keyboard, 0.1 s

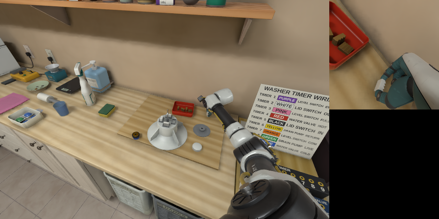R 269 603 679, 1 100 0, 3 0 100, 11, tips 15 28 124, 16 64 125, 7 44 67, -10 40 59, -21 39 54. Base. Head -35 40. Camera 1537, 0 65 76, 100 0 0

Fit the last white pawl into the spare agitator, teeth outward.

> r1 s1 x11 middle 0 0 -2 little 0 1 -1
